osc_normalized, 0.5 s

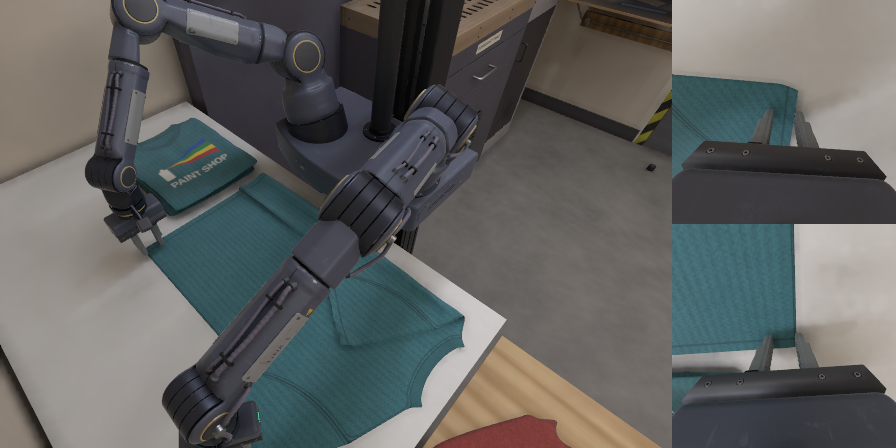R 547 -221 23, 0 0 -100, 100 0 0, 31. L 672 269 23, 0 0 -100, 85 -52 0, 30. Base. Camera 668 495 756, -48 -45 -75, -69 73 0

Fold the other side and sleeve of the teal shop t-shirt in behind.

[-0.022, 0.001, -0.041, 0.000, 0.000, 0.000, 0.43, -0.021, 0.013, -0.039, 0.000, 0.000, 0.000, 0.45, 0.000, 0.000, 0.000]
